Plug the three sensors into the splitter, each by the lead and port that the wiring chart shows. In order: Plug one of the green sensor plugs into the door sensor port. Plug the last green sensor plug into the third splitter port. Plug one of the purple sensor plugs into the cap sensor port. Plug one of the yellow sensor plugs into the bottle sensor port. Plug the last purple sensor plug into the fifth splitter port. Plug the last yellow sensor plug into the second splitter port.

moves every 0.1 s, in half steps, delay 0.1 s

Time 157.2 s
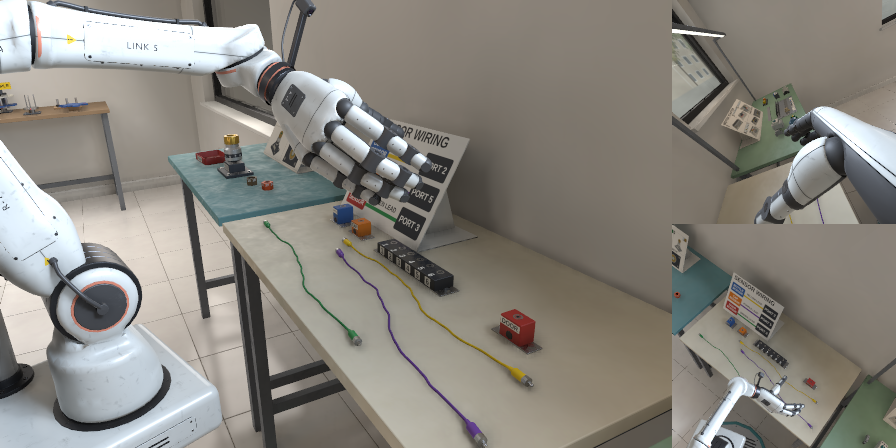C520 R524539433584553510506509401136t521485675i530648677m506649678r482650673l460647646e382501398

hold
Ri499500500m500498500
Ri497500500m500473498r500485502l500497502
Ri494500500m501437479r501441491l502469509
Ri493500499m502425446r502417458l509424494
Rm503448440r503433425l510416453
Rm502480460r502472437l506450436
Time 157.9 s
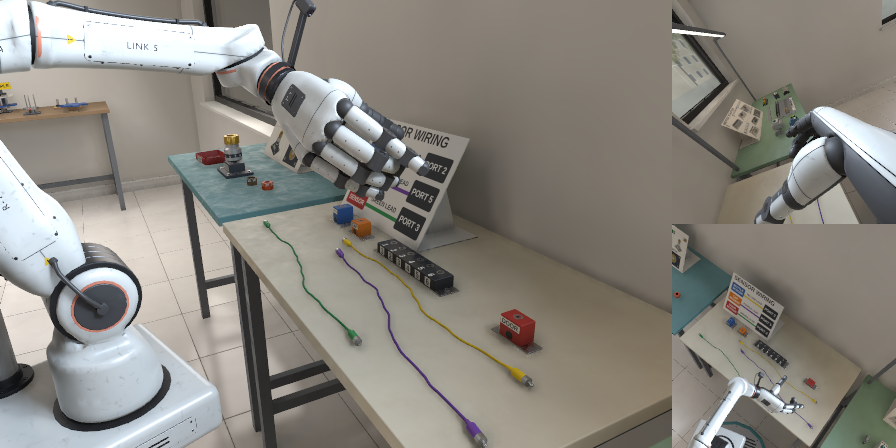C520 R524539433584553510506510401108t521484675i524647677m507582651r483585658l464604654e382501398

Rl501488453
Rm500499492r501500493l500502480
Ri500501500m500500494r500500497l501501494
R505506504499504503500t500506501i500496500l501501497
R514518513500510507500t500511501i500490500m500500498
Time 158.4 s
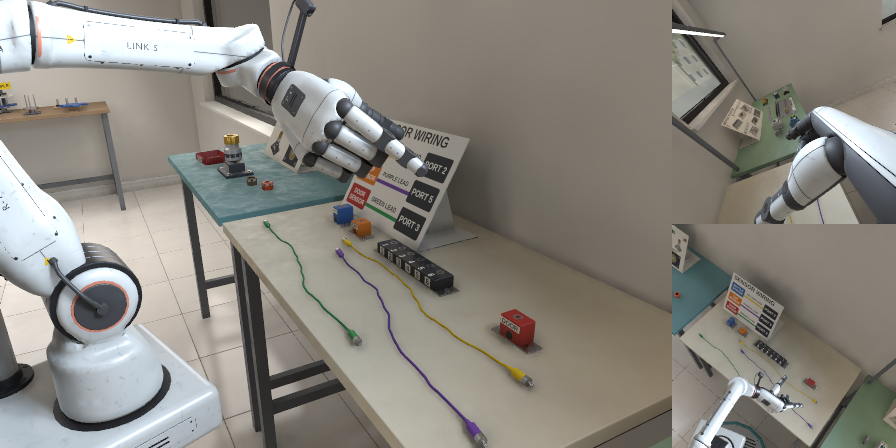C520 R524539433584553510506509401097t521484675i522643678m509562607r486557595l469555586e382501398

R521532524500518510500t500514501i500488500
R524544532501524512500t500513500i500489500
R525554539501528516500t500512500i500488500
R521562541503532518500t500512500i500488500
R512566543504532517500t500512500i500489500
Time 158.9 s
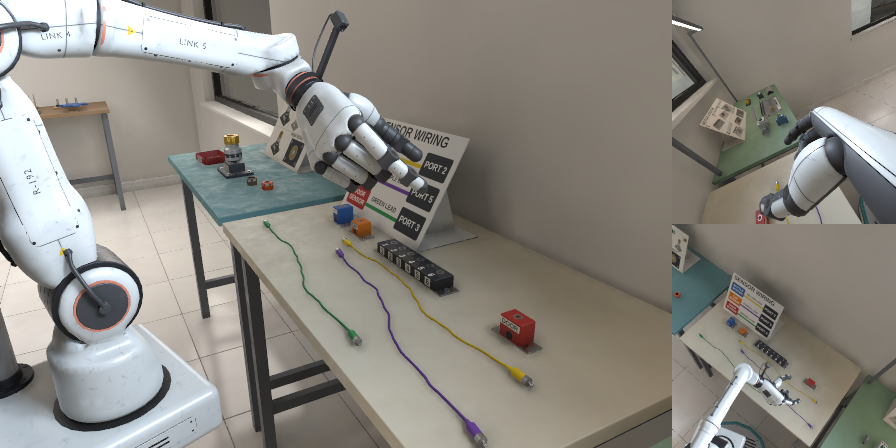C520 R529549439579561496487510401068t522504677i522625678m509562605r486557594l470555585e400495410

R504570544506532515500t500511500i500488493
R493570539506532515500t500509498i500488487
R485572537509532516500t500509492i502489480
R475572534511532516500t500510485i502490486
R467570533511530516500t500506488i502490493
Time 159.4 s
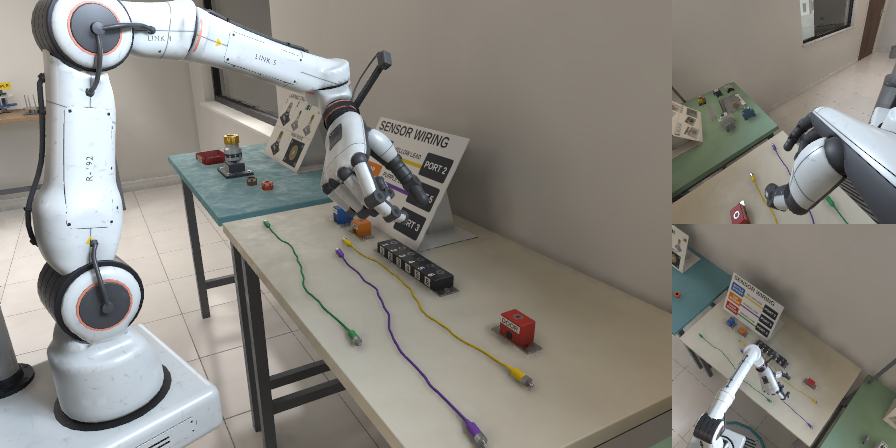C520 R528569450565572475455510411039t522522674i523603663m509562605r486557594l470555585e423495430

R462568529513530515500t500504490i501490499
R456568528514530517500t501508492i500495500
R454568525515530519500t502511494i500497500
R453566523515528519500t502510497
R455564519515528519500t501507499
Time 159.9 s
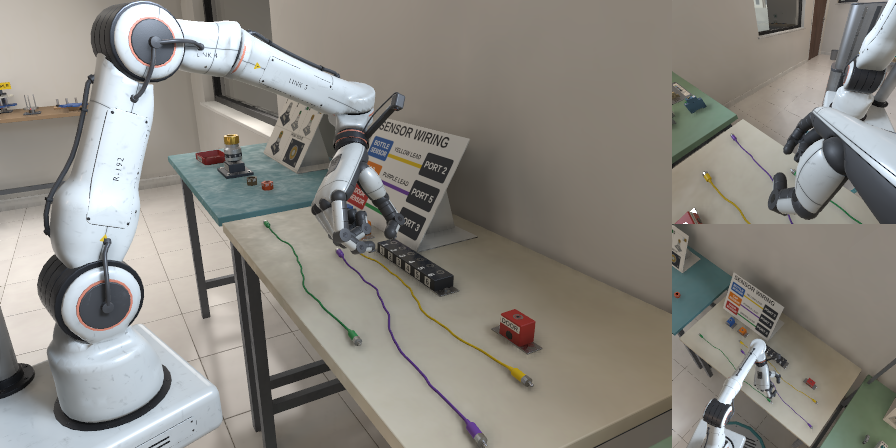C520 R516589458544583467429509430020t523535656i524592657m509561605r486557594l470555585e435500440

R456562518515530519500t501503500
R461560515515530519500
R466558514514528517500t500498499i500497499
R474552508515526514500t500503498i501493498m500500497r500501497l500500497
R485542503512520511500t500501499i500498499m500501500r501500500l500500499
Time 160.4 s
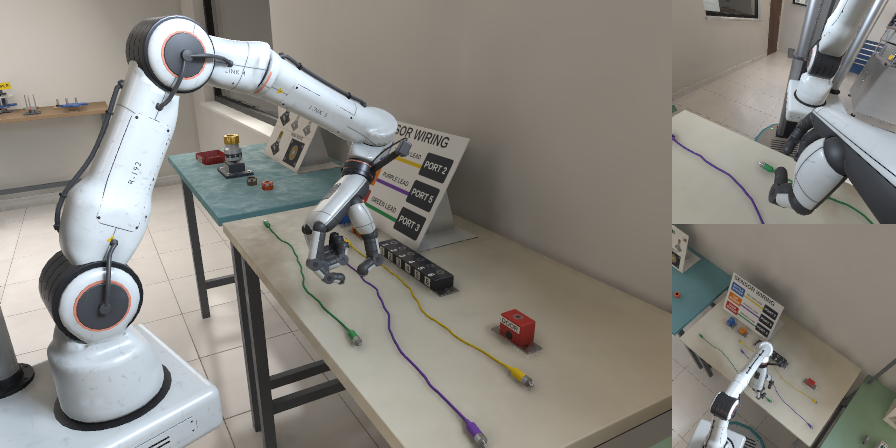C520 R503607463520592467411503454013t525542655i525591657m509561605r486557594l470555585e444505445

R492526498508514509500t500501500i500502500r500500501
R496510498t500500501m500500502r500500502l501500501
Rm500500501
hold
hold
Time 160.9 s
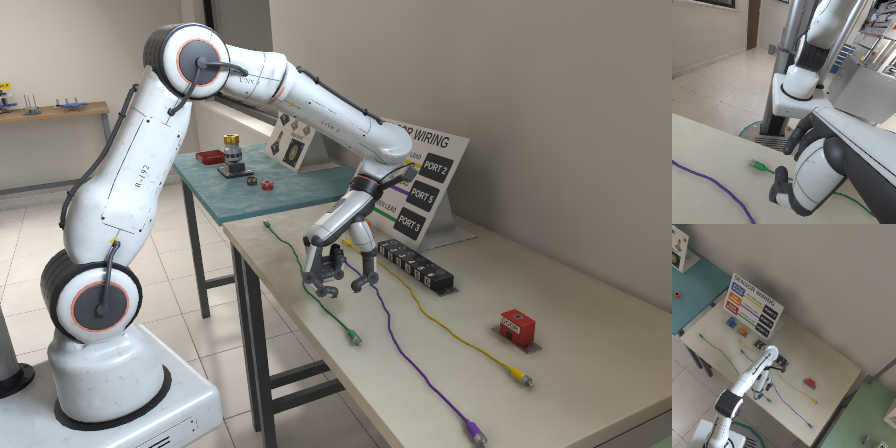C520 R501614464511595470407499464012t525543655i525590656m509562605r486557594l470556584e448507445

hold
hold
R498496497
hold
hold
R499500498
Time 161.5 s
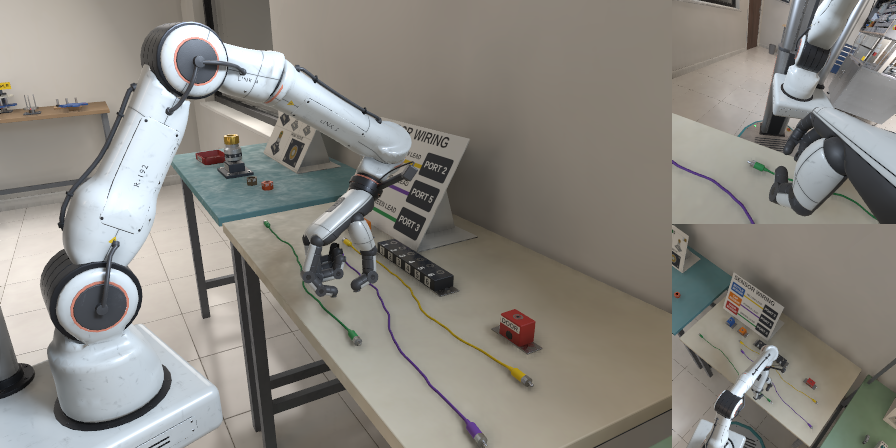C520 R500613464511595471407500464012t525543655i525591656m509562605r486557594l470556584e447506445

hold
R499504496
R501524487502500499500
R504544481
R504552478
R504550481
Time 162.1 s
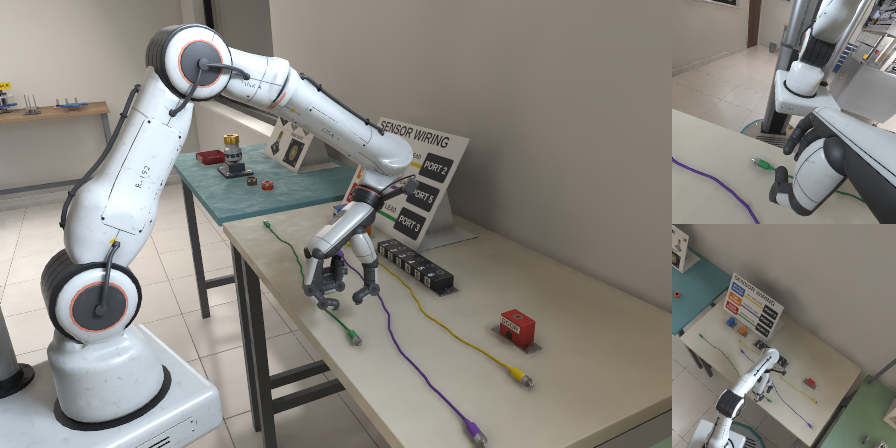C520 R501620461511595471407500464012t525543655i525591656m509562605r486557594l470556584e449507445

R503544483
R502536489
R500530493
R499520496
R498512497
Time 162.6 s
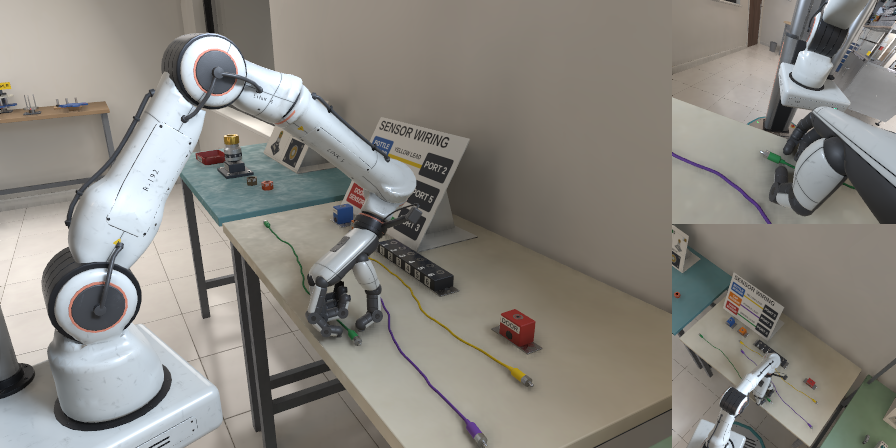C520 R502631458511595471407500464012t525543655i525591656m509562605r486557594l470556584e453510447

R499508498
Ri499500501
Rt499499501
Ri499501502
Rt499499502
Rt499502502i500499502
Rt499504501i500497501
Ri500496501
Rt499503501i500496501
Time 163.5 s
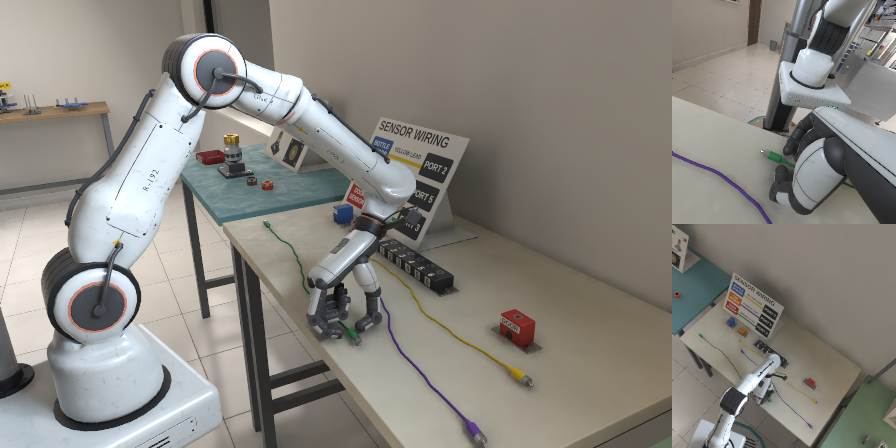C520 R502632458512595471407500464008t525545654i525589656m509562605r486557594l470556584e453511447

Rt499502501i500496501
Ri500496501
Rt499502501i500496501
Rt499502501i500496501
Rt499503501i500496501
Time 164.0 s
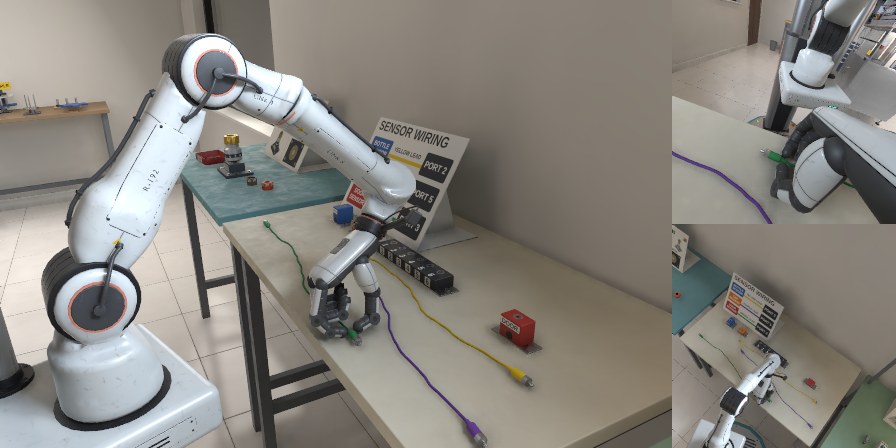C520 R502632458512595471407501464001t525549654i526582656m509562605r486557594l470556584e453511447

Rt499503501i500496501
Rt499503501i500496501
Rt499503501i500496501
Rt500504498i501495497m500500499r500500499
Rt502515492i503485491m500500496r500500496l500501497
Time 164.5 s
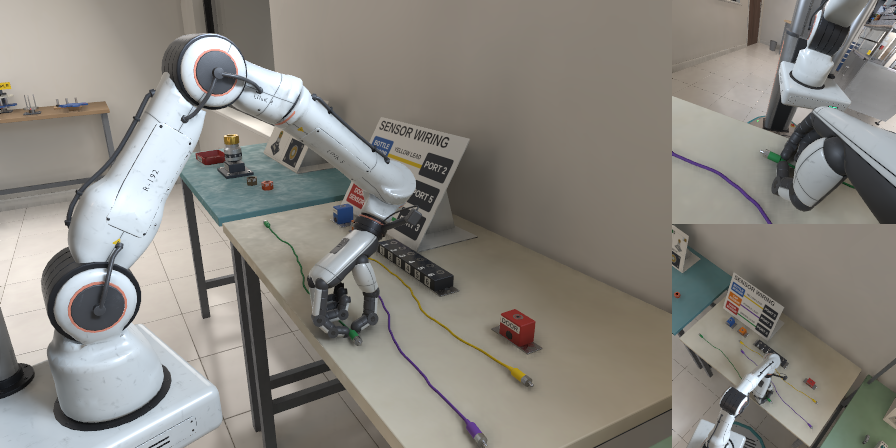C520 R502632458512595471407501464000t525553654i526577657m509562605r486557594l470556584e453511447

Rt503525486i505477484m500500495l501500496
Rt503526486i505477485m500500495r500500496l501501496
Rt503524488i505479487m500500495r500500496l501501496
Rt503521490i504481489m500500496r500500496
Rt502518491i503483490m500500496r500501496l500501497
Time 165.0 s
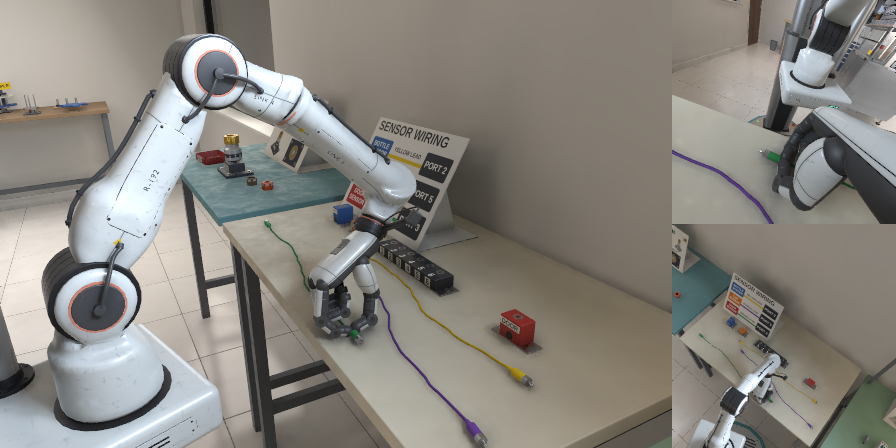C520 R502632458512595472407501464000t525555653i527574654m509562598r486557588l470557579e454511447

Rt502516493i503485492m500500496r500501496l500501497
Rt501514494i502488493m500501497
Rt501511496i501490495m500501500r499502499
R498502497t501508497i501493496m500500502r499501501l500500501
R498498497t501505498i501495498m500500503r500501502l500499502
